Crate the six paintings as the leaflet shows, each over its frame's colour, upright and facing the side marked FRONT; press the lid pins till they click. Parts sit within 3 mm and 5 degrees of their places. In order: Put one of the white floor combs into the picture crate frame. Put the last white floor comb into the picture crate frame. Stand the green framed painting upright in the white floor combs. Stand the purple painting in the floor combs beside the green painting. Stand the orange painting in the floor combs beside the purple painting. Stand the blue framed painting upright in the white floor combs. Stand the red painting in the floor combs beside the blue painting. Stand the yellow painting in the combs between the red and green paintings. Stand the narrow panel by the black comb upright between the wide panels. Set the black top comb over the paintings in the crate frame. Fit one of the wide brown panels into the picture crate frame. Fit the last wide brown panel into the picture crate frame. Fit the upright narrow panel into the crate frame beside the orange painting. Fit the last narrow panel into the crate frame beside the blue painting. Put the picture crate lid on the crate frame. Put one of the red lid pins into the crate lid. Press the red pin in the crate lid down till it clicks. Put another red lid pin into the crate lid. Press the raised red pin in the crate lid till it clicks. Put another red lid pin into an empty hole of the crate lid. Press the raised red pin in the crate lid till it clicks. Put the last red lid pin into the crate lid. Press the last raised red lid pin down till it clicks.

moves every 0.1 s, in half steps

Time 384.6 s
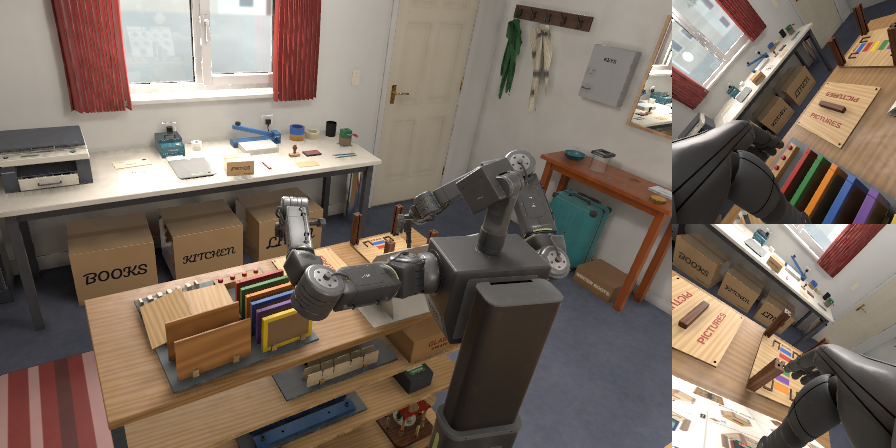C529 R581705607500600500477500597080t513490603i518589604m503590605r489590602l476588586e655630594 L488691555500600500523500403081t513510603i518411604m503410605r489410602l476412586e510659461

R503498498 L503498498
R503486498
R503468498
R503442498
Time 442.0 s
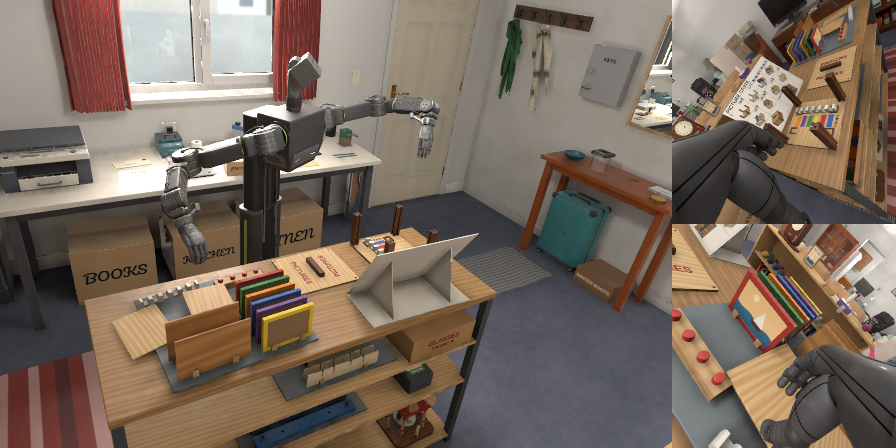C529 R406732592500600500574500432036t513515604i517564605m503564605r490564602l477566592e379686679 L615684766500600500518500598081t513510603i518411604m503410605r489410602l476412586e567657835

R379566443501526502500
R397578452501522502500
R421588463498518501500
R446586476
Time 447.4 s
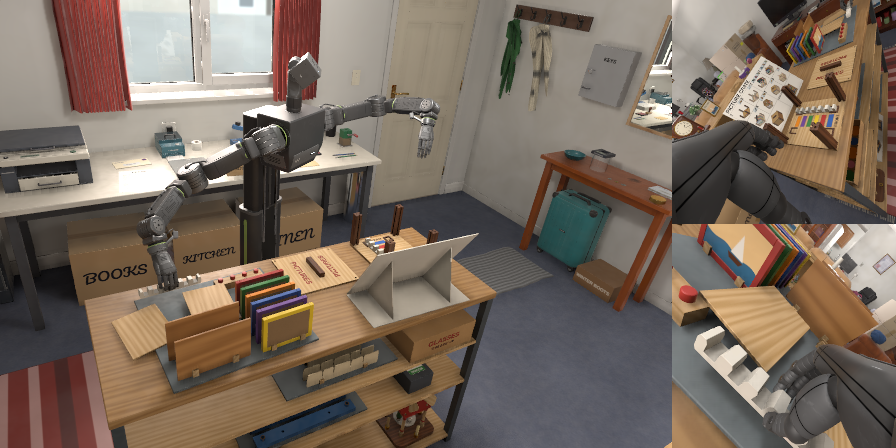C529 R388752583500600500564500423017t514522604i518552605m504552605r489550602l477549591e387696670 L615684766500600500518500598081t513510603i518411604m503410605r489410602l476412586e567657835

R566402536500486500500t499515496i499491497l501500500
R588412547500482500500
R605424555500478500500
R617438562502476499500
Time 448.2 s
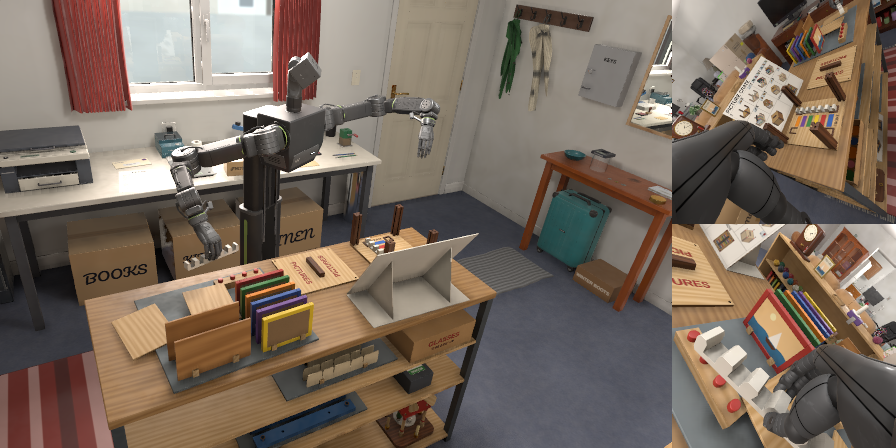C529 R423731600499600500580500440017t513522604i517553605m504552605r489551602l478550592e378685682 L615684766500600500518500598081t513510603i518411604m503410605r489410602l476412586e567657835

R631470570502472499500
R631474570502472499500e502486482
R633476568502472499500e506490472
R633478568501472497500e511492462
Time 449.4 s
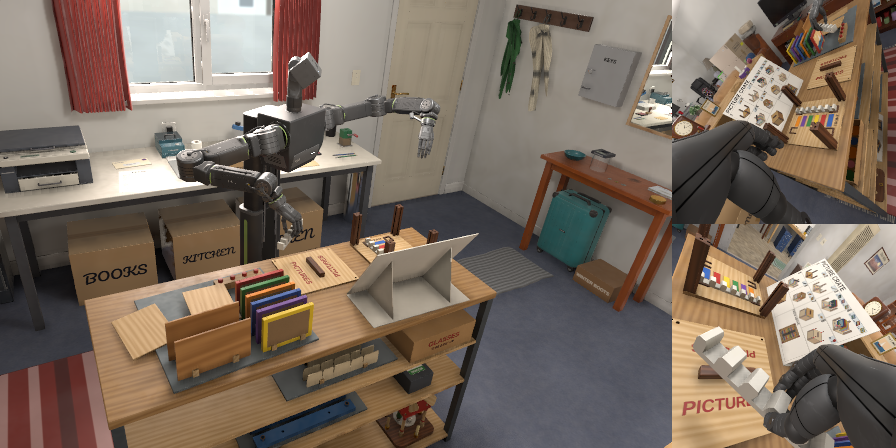C529 R486722632499600500598501482017t513522604i517553605m504552605r489551602l478551592e390677655 L615684766500600500518500598081t513510603i518411604m503410605r489410602l476412586e567657835

R634496570502472499500
R634496570500472500500
R634498570499470498500
R634498570499470498500
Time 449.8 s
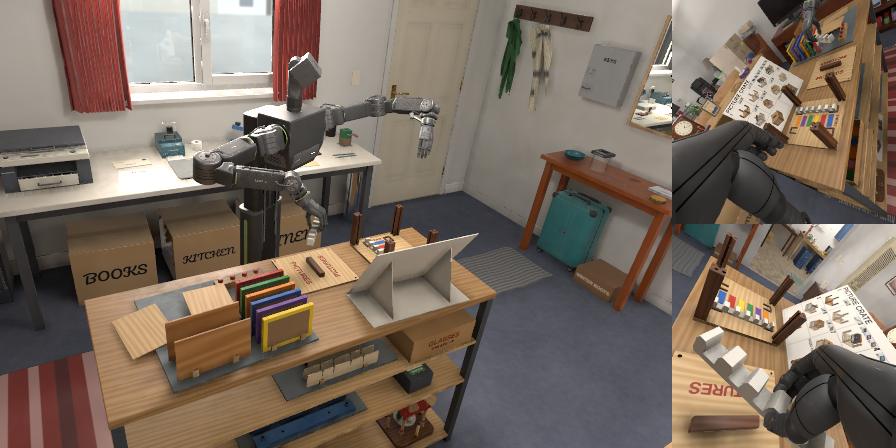C529 R508721643499600500600501498017t513522604i517553605m504552605r489551602l478551592e408670637 L615684766500600500518500598081t513510603i518411604m503410605r489410602l476412586e567657835

R634500570501472497500
R634500570501472497500e671448443
R635500572501472497500
R634500570499472498500
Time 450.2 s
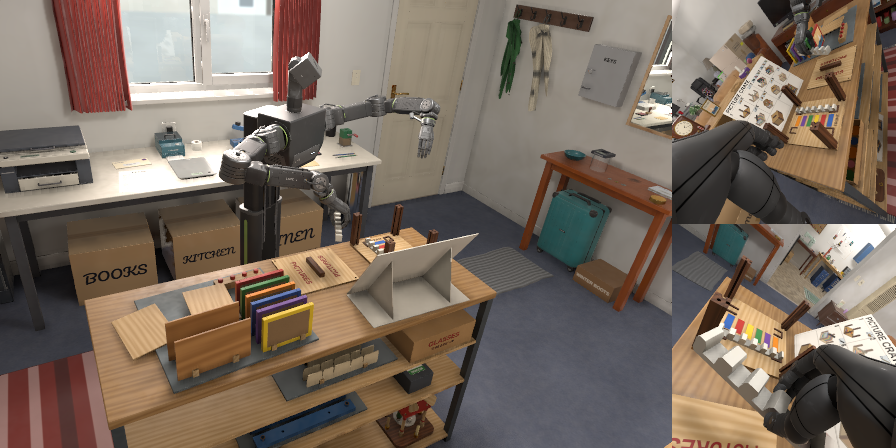C529 R529721654499600501599501513017t513522604i517553605m504552605r489551602l478551592e434662627 L615684766500600500518500598081t513510603i518411604m503410605r489410602l476412586e567657835

R634500570499472498500
R636500569499472498500
R636500569501472497500e663476520
R636500569501472497500
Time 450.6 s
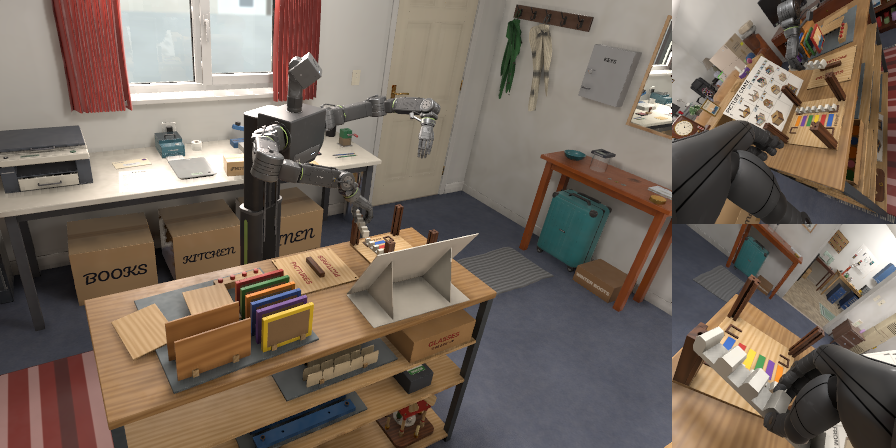C529 R550721664498600500596502528017t513522604i517553605m504552605r489551602l478551592e461658626 L615684766500600500518500598081t513510603i518411604m503410605r489410602l476412586e567657835

R636498569501472497500
R636498569501472497500
R636498569501472497500
R636500569501472497500
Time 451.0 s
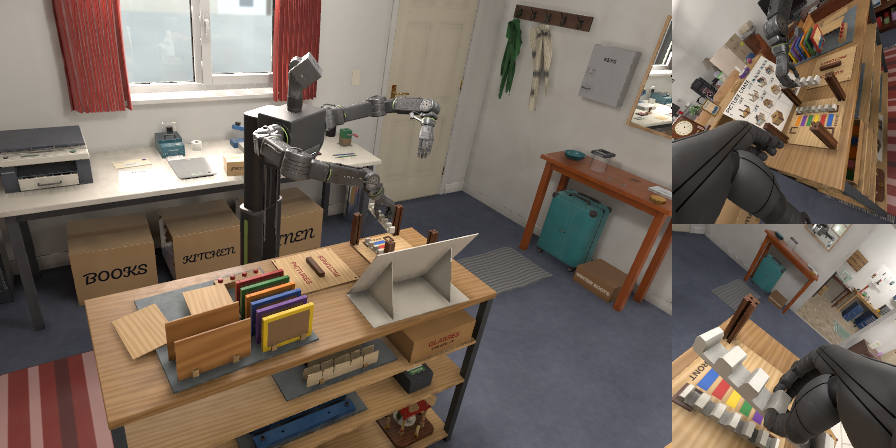C529 R572721675498600501590502543017t513522604i517553605m504552605r489551602l478551592e484658633 L615684766500600500518500598081t513510603i518411604m503410605r489410602l476412586e567657835

R633500568499474496500e626530580
R625502564499474496500e620532589
R612506558499478496500
R583512544501482497500
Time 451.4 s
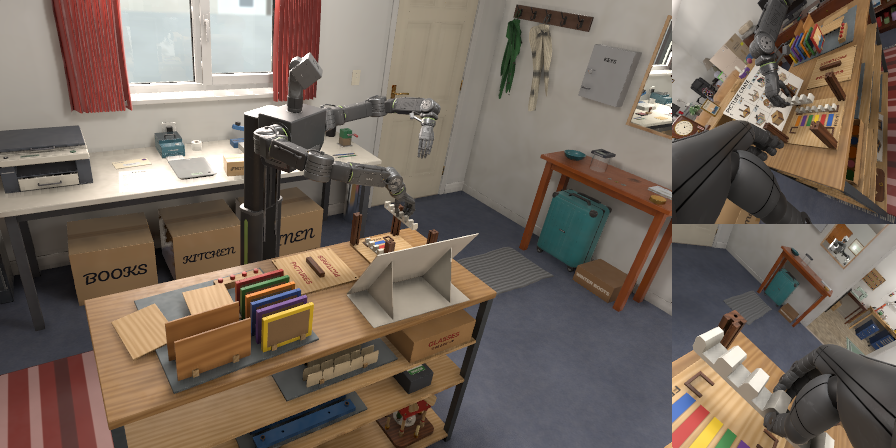C529 R592722685498600500584501555017t513522604i517553605m504552605r489551602l478551592e503664646 L615684766500600500518500598081t513510603i518411604m503410605r489410602l476412586e567657835

R555516529
R529512515
R512506504498498497500
Rt501515496m500495498l499500500
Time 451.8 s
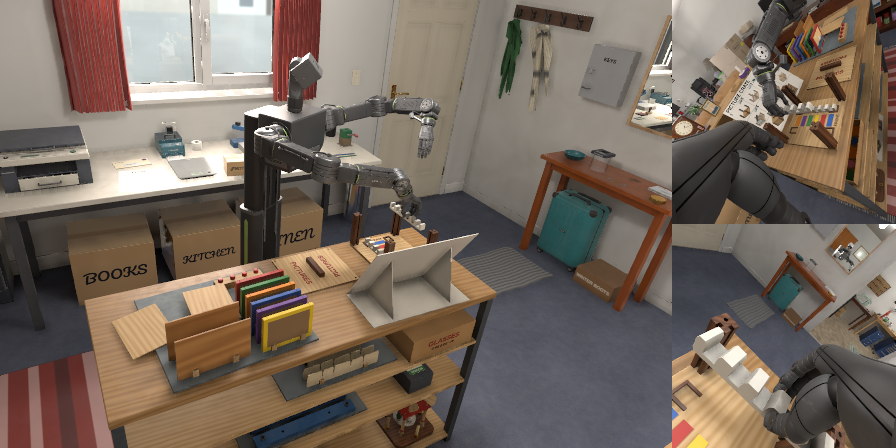C529 R597724688499600500582501558017t513522604i517553605m504552605r489551602l478551592e509668652 L615684766500600500518500598081t513510603i518411604m503410605r489410602l476412586e567657835

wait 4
R496500498
hold
R496498498
hold
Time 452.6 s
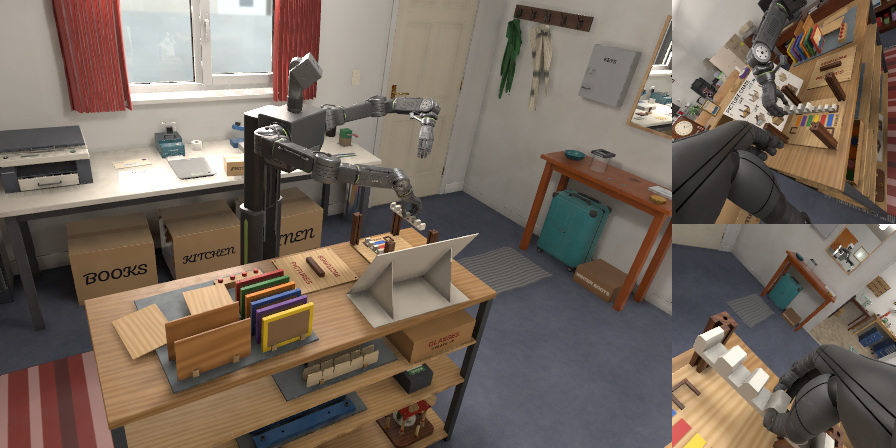C529 R597724687499600500581501558017t513522604i517553605m504552605r489551602l477551592e509668652 L615684766500600500518500598081t513510603i518411604m503410605r489410602l476412586e567657835

hold
R496524498
R494550499
R496584501
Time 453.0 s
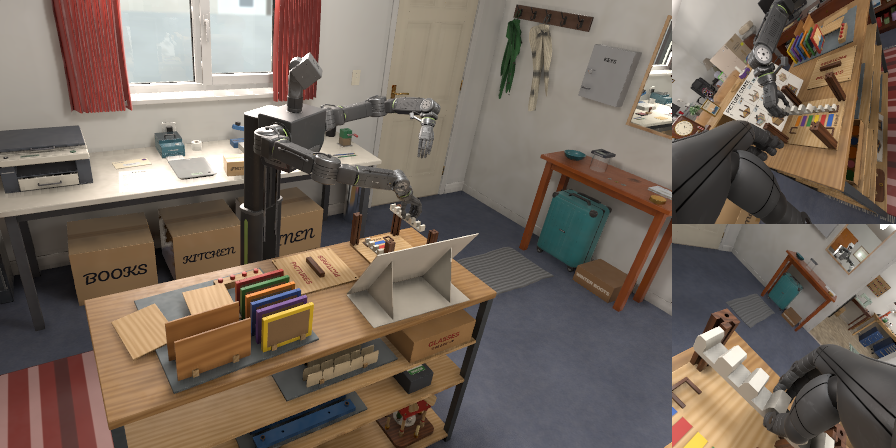C529 R597726687499600500582501558017t513522604i517553605m504552605r489551602l477551592e509669652 L615684766500600500518500598081t513510603i518411604m503410605r489410602l476412586e567657835

R496606501
R494620502500502500500e508564523
R494622502e510566529
R493612500e508560531
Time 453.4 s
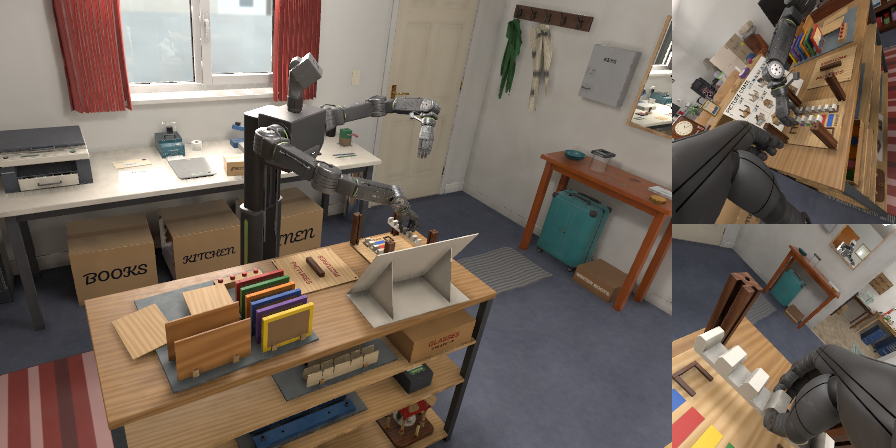C529 R597744687499600500582501557017t513522604i517553605m504552605r489551602l477551592e510679655 L615684766500600500518500598081t513510603i518411604m503410605r489410602l476412586e567657835

R494596502
R494572499
R496550501
R497528499
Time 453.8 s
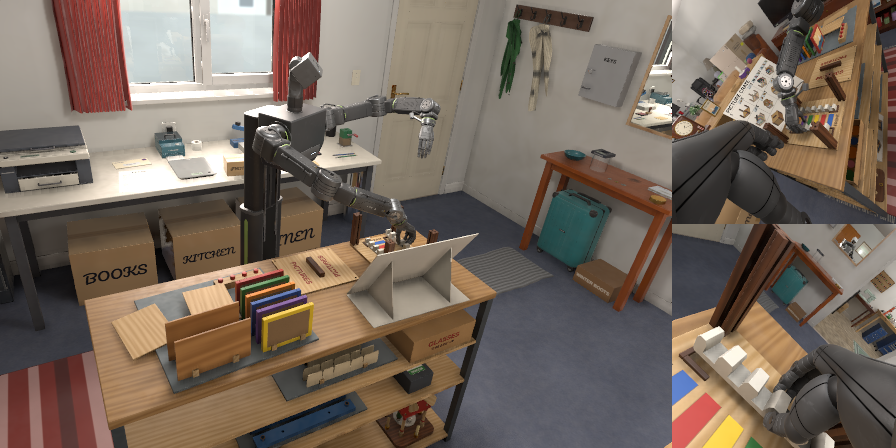C529 R597757688499600500582501557017t513522604i517553605m504552605r489551602l477551592e511687660 L615684766500600500518500598081t513510603i518411604m503410605r489410602l476412586e567657836

R497514499
hold
R496502501t500515496r501500500
hold
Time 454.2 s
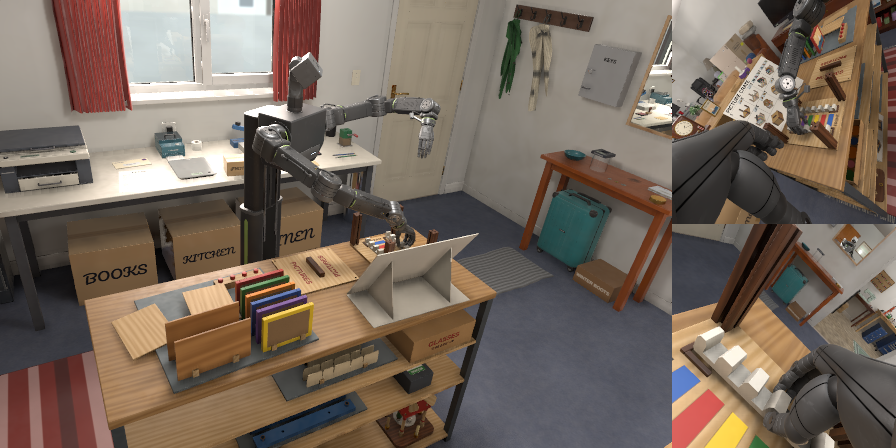C529 R597759688499600500582501557017t513522604i517553605m504552605r490551602l477551592e511689660 L615684766500600500518500598081t513510603i518411604m503410605r489410602l476412586e567657835

hold
R494502499
R493504497502502499500
R493506497
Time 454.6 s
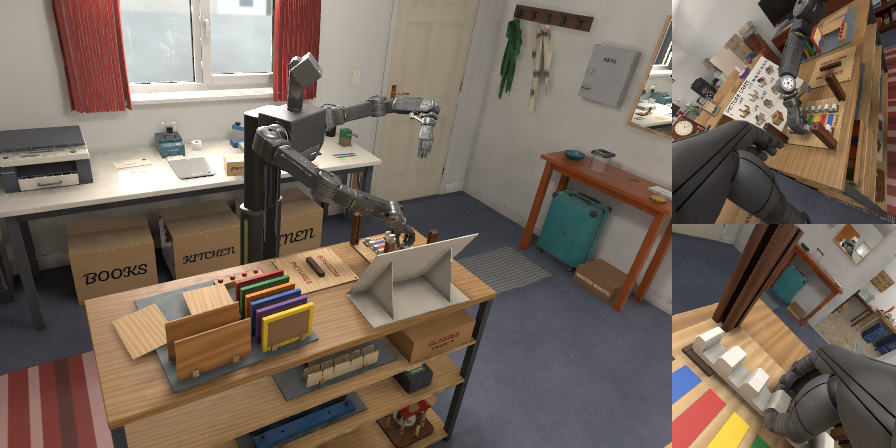C529 R596759688499600500582501557017t513522604i517553605m504552605r490551602l477551592e511689660 L615684766500600500518500598081t513510603i518411604m503410605r489410602l476412586e567657835

R494506499
R497506499
R500504500
R501504502
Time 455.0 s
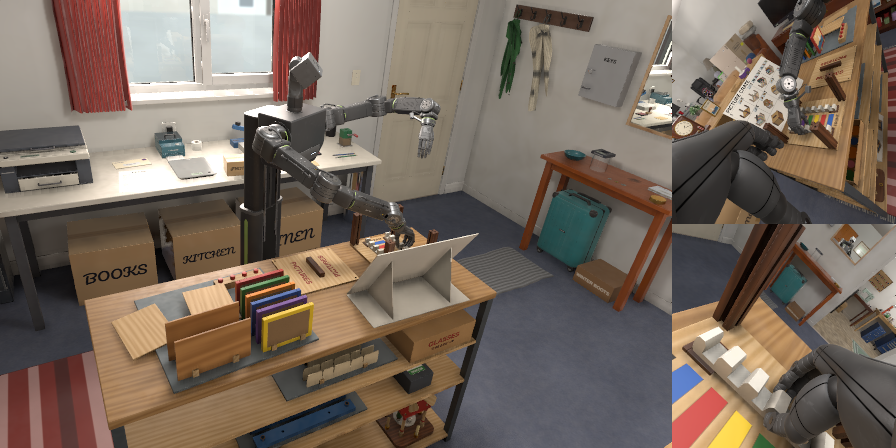C529 R596760687499600500583500556017t513522604i517553605m504552605r490551602l477551592e510689660 L615684766500600500518500598081t513510603i518411604m503410605r489410602l476412586e567657835

R501504502
R501504502
R501504502
R498504501
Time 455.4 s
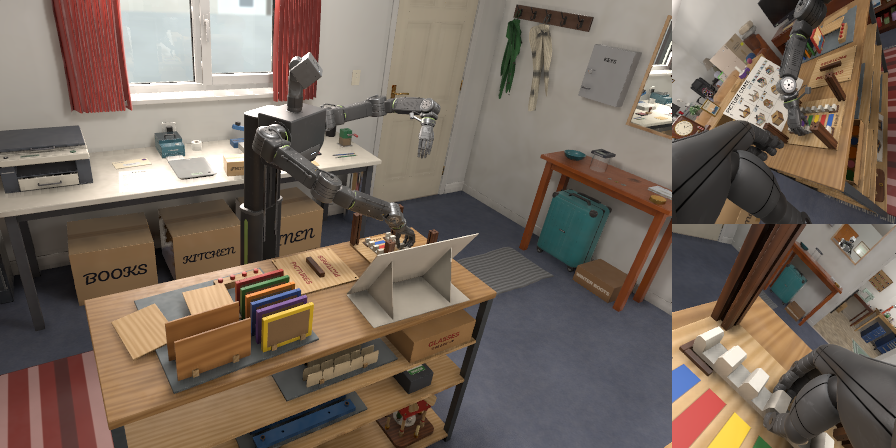C529 R597760688499600500583500556017t513522604i517552605m504552605r490551602l477551592e511690661 L615684766500600500518500598081t513510603i518411604m503410605r489410602l476412586e567657835

R496506501
R496508501
hold
R496504498
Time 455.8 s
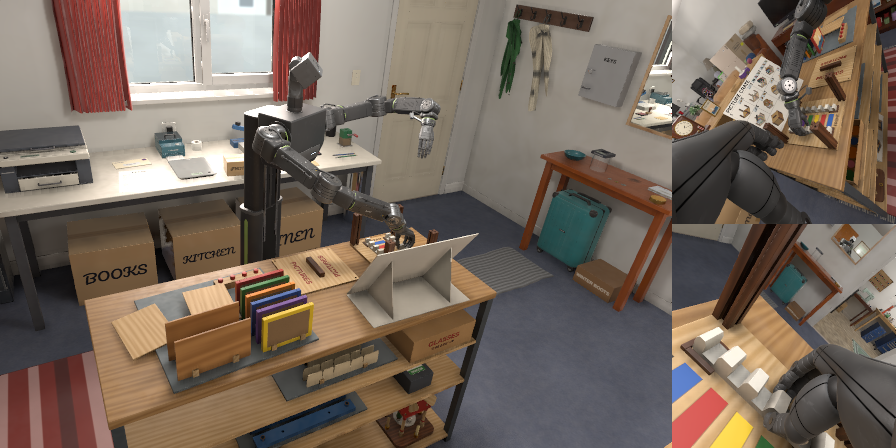C529 R597761688499600500583500556017t513522604i517552605m504552605r490551602l477551592e511691661 L615684766500600500518500598081t513510603i518411604m503410605r489410602l476412586e567657835

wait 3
Rt501511497i500494498m500497498
Rt500504499i500498499m500499499
Rt500499500i500501500m500501500r500501500l500501500
Rt500499500i500501500m500501500r500502500l500502500
Rt500498500i500502500m500502500r500503500l500503500
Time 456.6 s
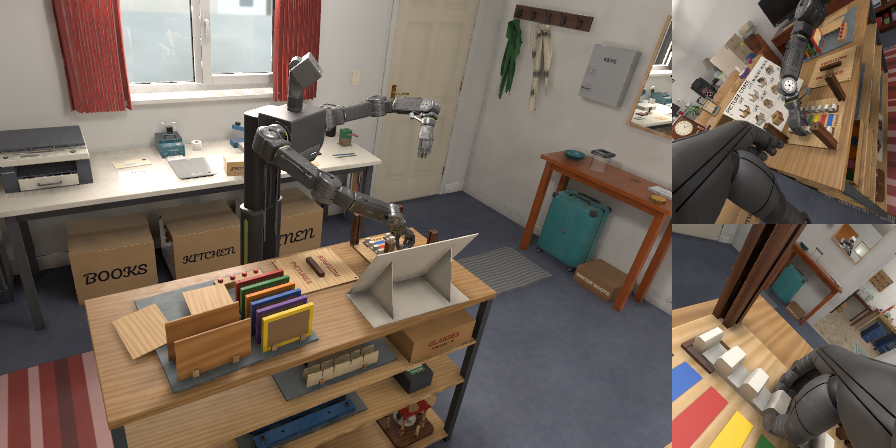C529 R597761688499600500583500556020t513521604i518554605m503553605r490552602l477551592e511691661 L615684766500600500518500598081t513510603i518411604m503410605r489410602l476412586e567657835

Rt500498500i500502500m500502500r500503500l500503500
Rt500494500i500506500m500507500r500507500l500507500
Rt500496500i500506500m500507500r500508500l500510500
Rt500498500r499507500
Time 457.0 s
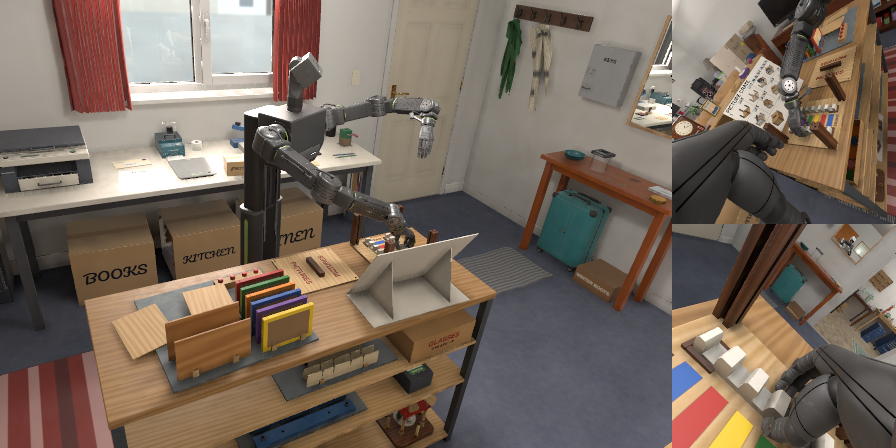C529 R597761688499600500583500557030t513516604i518559605m503559605r490558602l477559592e511691661 L615684766500600500518500598081t513510603i518411604m503410605r489410602l476412586e567657835

hold
R496498501i500501500
R496486501
R497466499t500504500i500498500m500498500r500498500l500497500
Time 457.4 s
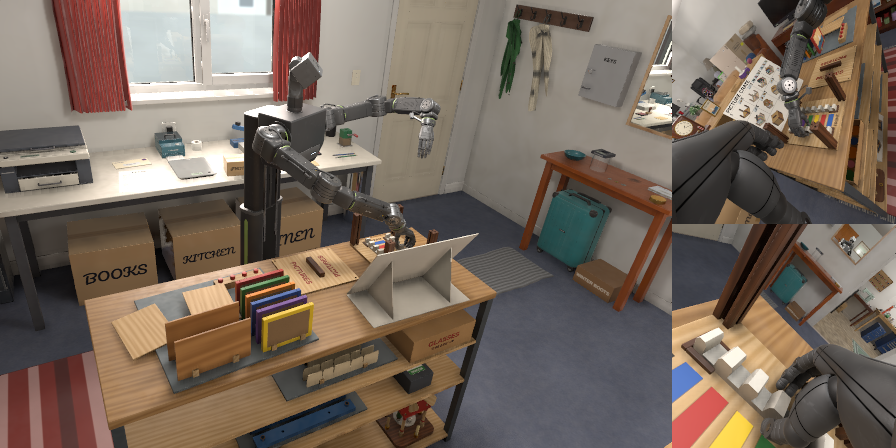C529 R597761688499600500582500557032t513516604i518561605m503561605r489562602l477563592e511690661 L615684766500600500518500598081t513510603i518411604m503410605r489410602l476412586e567657835

R495438496500502500500t500506500i500496500m500496500r500495500l500496500
R491410489i500496500e493432459
R479390478500508500500t500504499i500498500m500499500e486414445
R468380466501512502500t500501500i500499500m500499500e471404438
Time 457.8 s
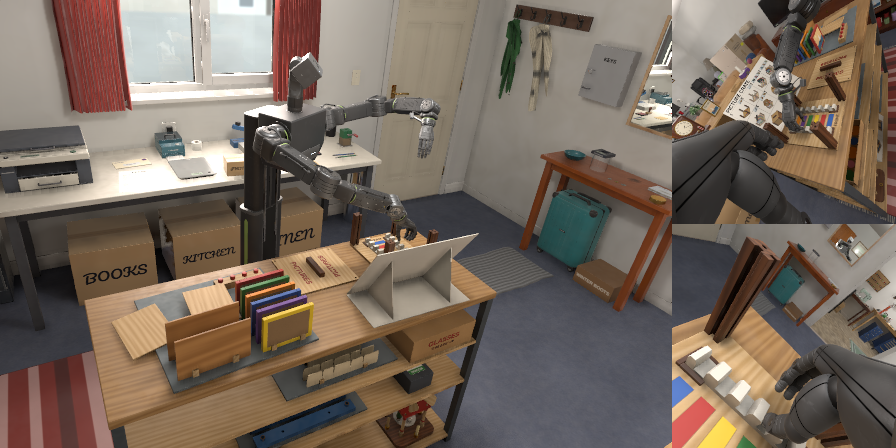C529 R596749686500600500583500555023t513522604i518557605m503558605r489557602l477560592e509681655 L615684766500600500518500598081t513510603i518411604m503410605r489410602l476412586e567657835

R453382447501518502500t500503499i500499500
R441390431501522502500t500508498i500496499m500498499
R428406416500528500500t500501500i500499500m500500501
R417424406500532500500t500504499i500497499m500499500e407426427
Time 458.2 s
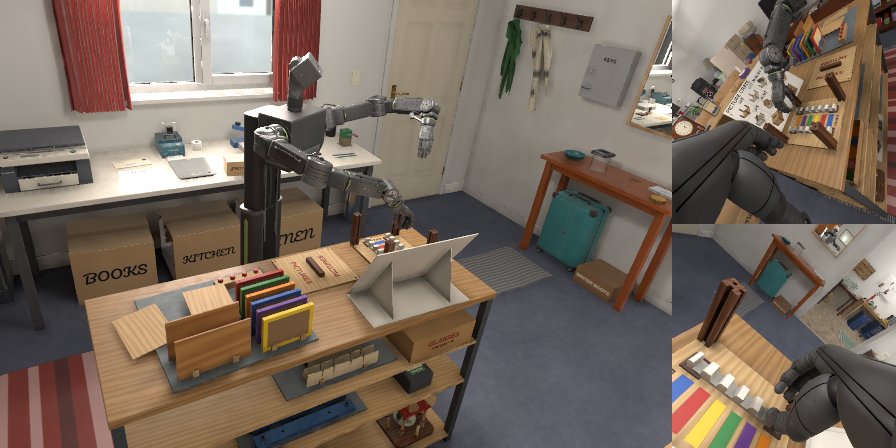C529 R588731677499600500589500546016t513527603i518555605m503557605r489557602l477559592e500667643 L615684766500600500518500598081t513510603i518411604m503410605r489410602l476412586e567657835

R410442399500534500500t500495502i500502501m500500501e399438432
R404456393501536502500e394446440
R400468391501538502500e388460446
R397476390501540502500t500498500
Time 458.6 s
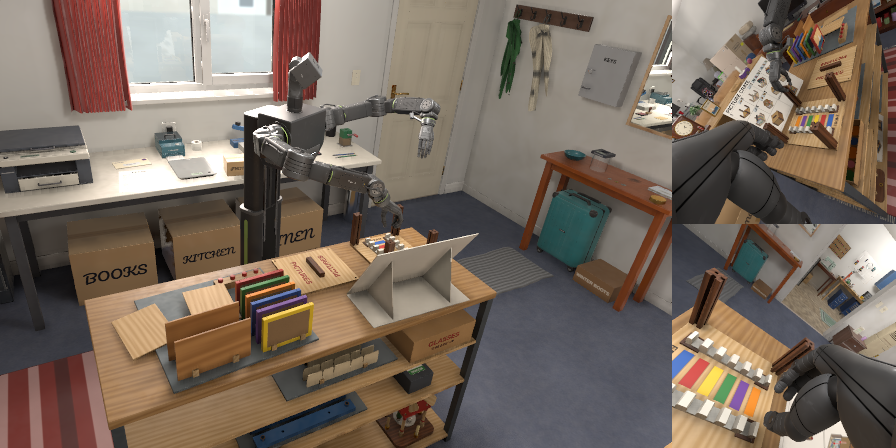C529 R574722660500600500596500528021t513523605i518557606m503557605r489557602l477559592e483658633 L615684766500600500518500598081t513510603i518411604m503410605r489410602l476412586e567657835

R395486390500540500500
R393494391500540500500
R391498392498540501500
R390502393499540503500e381500482
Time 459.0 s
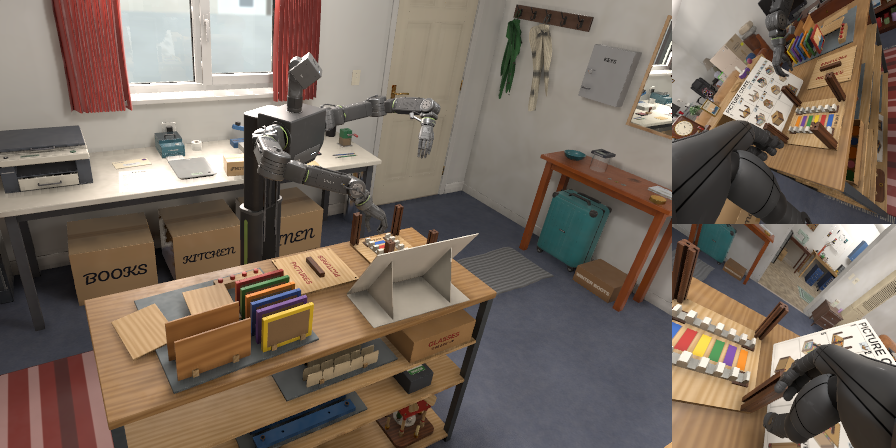C529 R558720643500600500600500506022t513522604i518557606m503557606r489557602l477559592e463657627 L615684766500600500518500598081t513510603i518411604m503410605r489410602l476412586e567657835

R390502393499540503500
R389502396500540500500
R387502397500540500500
R386502398498540501500
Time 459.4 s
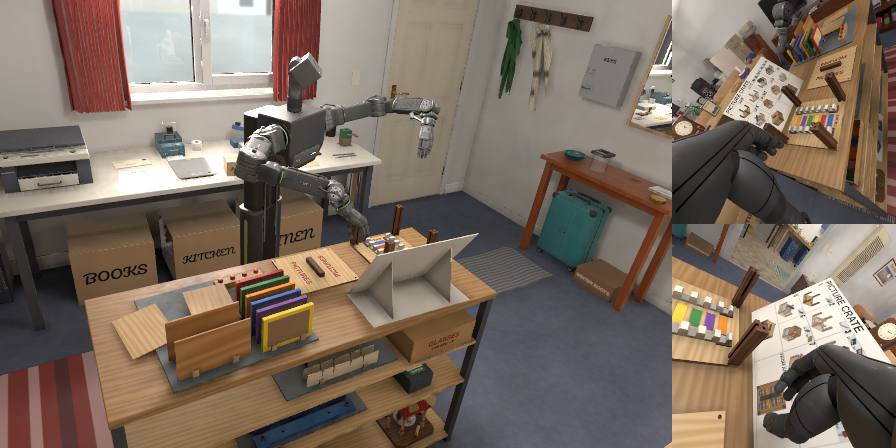C529 R540720626500600500599500484022t513522604i518557606m503557606r489557602l477559592e444659625 L615684766500600500518500598081t513510603i518411604m503410605r489410602l476412586e567657835

R385502401498540501500
R385502401498540501500
R383502402498540501500
R383502405501540502500
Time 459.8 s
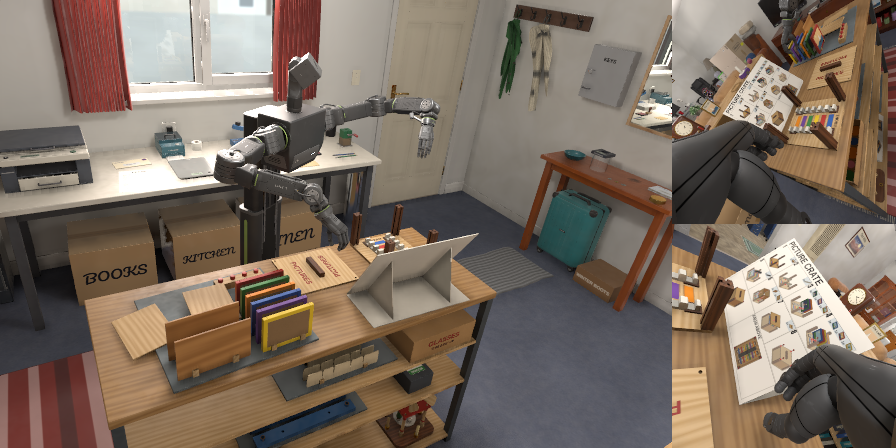C529 R522720611500600500593500463022t513522604i518557606m503557606r489557602l477559592e427664628 L615684766500600500518500598081t513510603i518411604m503410605r489410602l476412586e567657835

R381502406501540502500
R379500407498540501500
R379502410498540501500
R377500411498540501500
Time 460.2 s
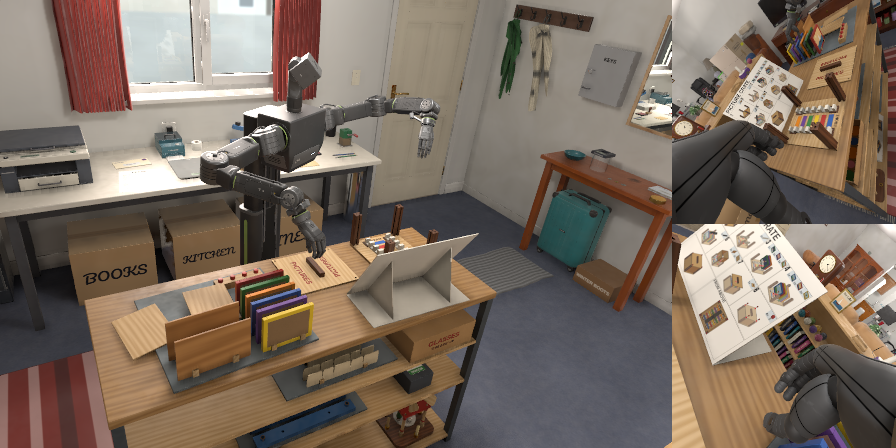C529 R504720596500600500583500444022t513522604i518557606m503557606r489557602l477559592e414668634 L615684766500600500518500598081t513510603i518411604m503410605r489410602l476412586e567657835

R377502413498540501500e445526536
R377500413498540501500e451530534
R377502418498540501500
R381506420500538500500
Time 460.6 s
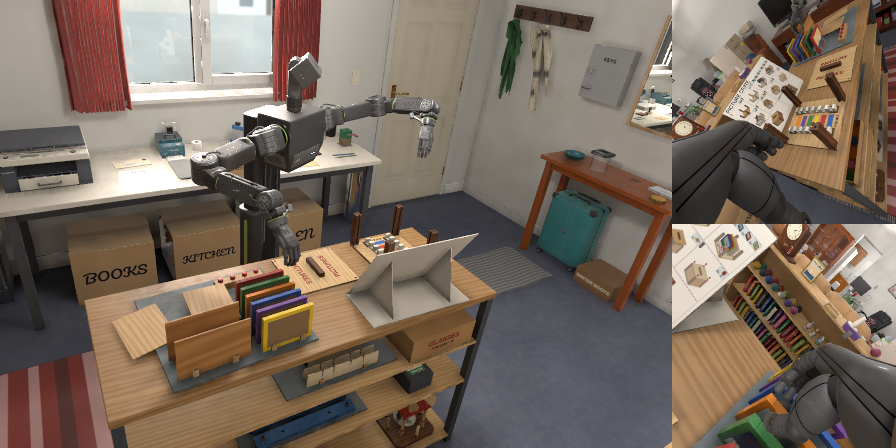C529 R484720582500600500568500427022t513522604i518557606m503557606r489557602l477559592e405673640 L615684766500600500518500598081t513510603i518411604m503410605r489410602l476412586e567657835

R396518432500532500500
R417530446498526501500
R447540466
R469542482499510503500
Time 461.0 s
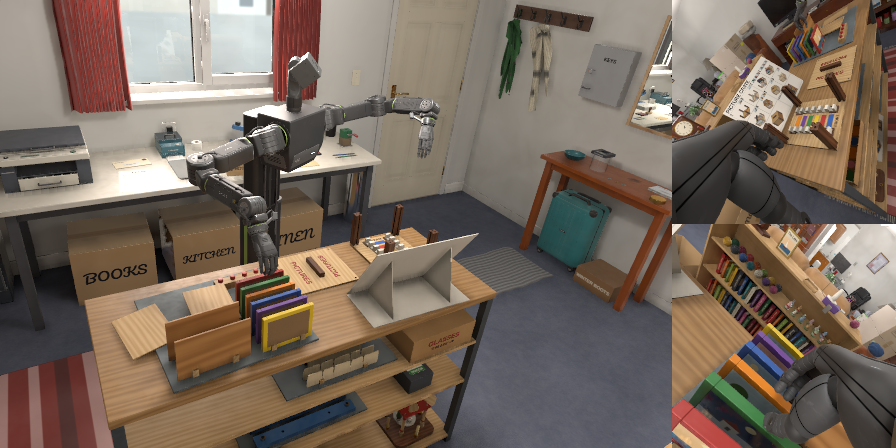C529 R470724572500600500556500417022t513522604i518557606m503557606r489557602l477559592e402674642 L615684766500600500518500598081t513510603i518411604m503410605r489410602l476412586e567657835

R486532493
hold
hold
hold
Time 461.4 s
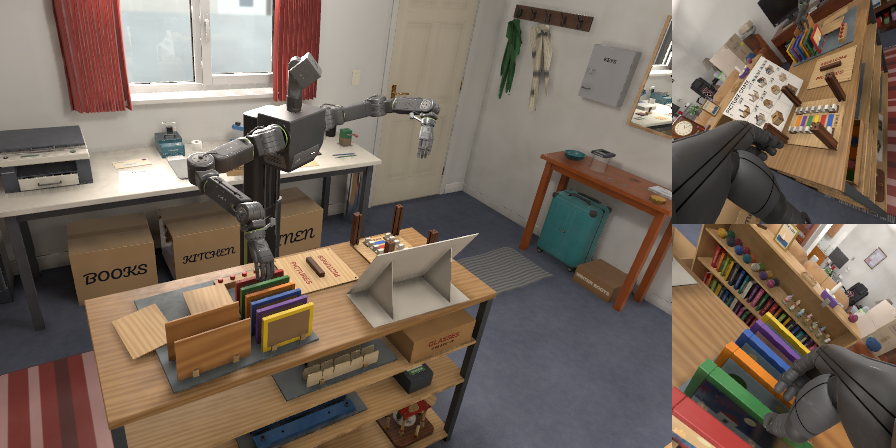C529 R468727571499600500554501416022t513522604i518557606m503557606r489557602l477559592e402674642 L615684766500600500518500598081t513510603i518411604m503410605r489410602l476412586e567657835

hold
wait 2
R501502504
hold
R501502504
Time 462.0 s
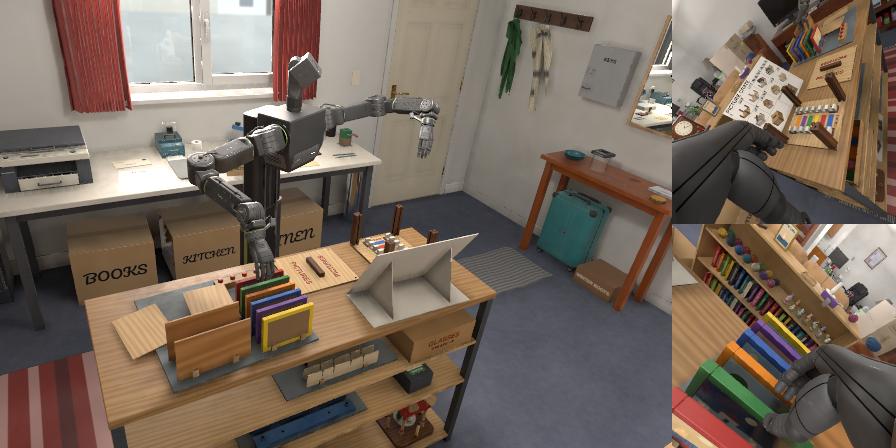C529 R468728571499600500554501416022t513522604i518557606m503557606r489557602l477559592e402674642 L615684766500600500518500598081t513510603i518411604m503410605r489410602l476412586e567657835

hold
hold
R499514503499500498500
R499526503
R498536501
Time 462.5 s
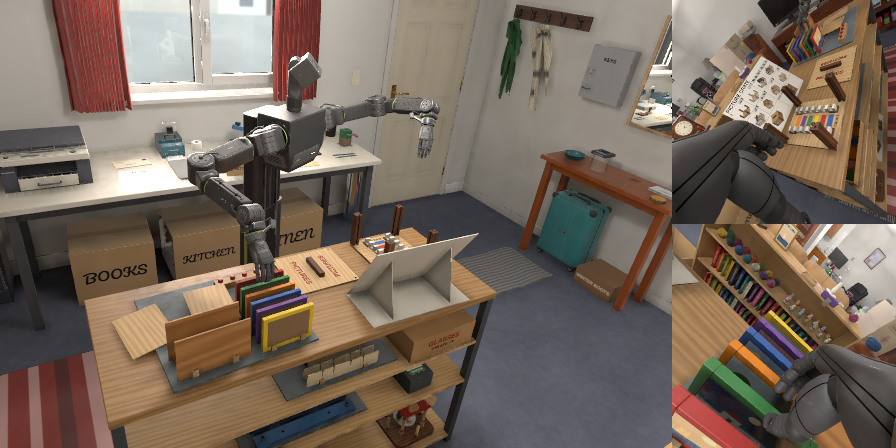C529 R468730571499600500554500416022t513522604i518557606m503557606r489557602l477559592e402674642 L615684766500600500518500598081t513510603i518411604m503410605r489410602l476412586e567657835

R500540500501500497500t500502500i500498500m500498500r500498500l500497500
R500538500t500505499i500497499m500498499
R498532501t500502500i500498500m500498500
R498522501t500504499i500497499m500498499
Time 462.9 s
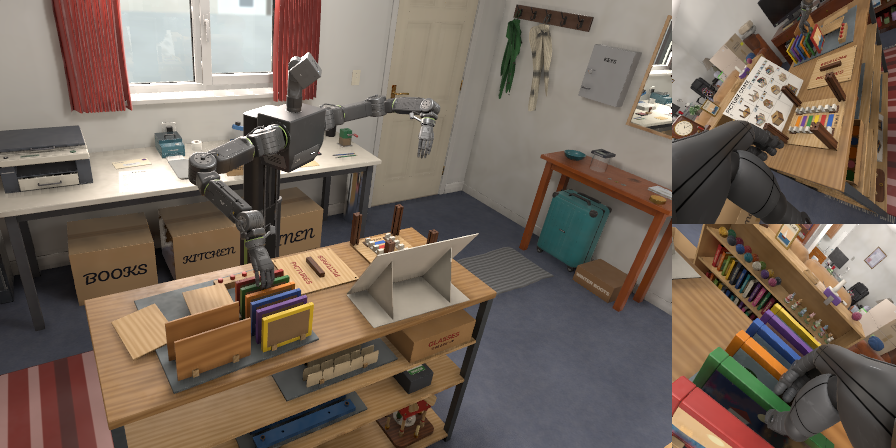C529 R469736571500600500554500416017t513525604i518554605m503555605r489555602l477557592e403673641 L615684766500600500518500598081t513510603i518411604m503410605r489410602l476412586e567657835

Rt500499500i500500501m500499500
hold
R499502503t500500501i500499500m500498500r500498500l500497500
Rt500503501i500493500m500496501r500496500l500495500e500506500
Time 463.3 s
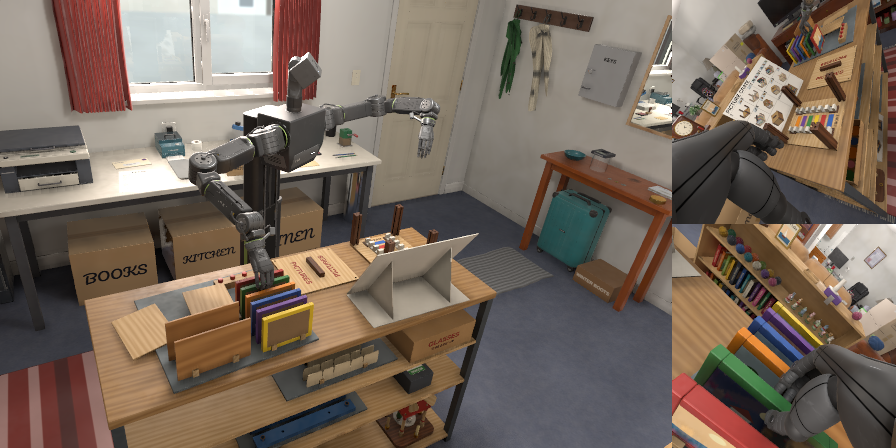C529 R469736571501600500554500416016t513525604i518553606m503553605r489554602l476555592e404673641 L615684766500600500518500598081t513510603i518411604m503410605r489410602l476412586e567657835

Rm500496500r500496500l500495500
Rt500505500i500494500m500495500r500496500l500495500
R498502501t500501499i500499499m500494499r500496500l500495500
Rt500504499i500496499m500499500r500494500l500494500
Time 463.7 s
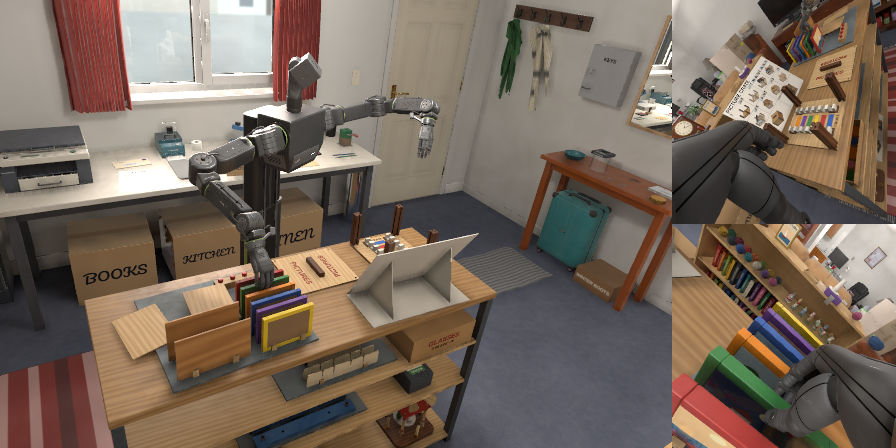C529 R469736571501600500554500416011t513525605i518549606m503549606r489549602l476549592e403674641 L615684766500600500518500598081t513510603i518411604m503410605r489410602l476412586e567657835

Rt500510497i500494498m500499499r500493500l501495500
Rt501517495i499491498m500499499r500497500
Rt502520494i499491497m500497499
Rm500497499r501496498l500499500
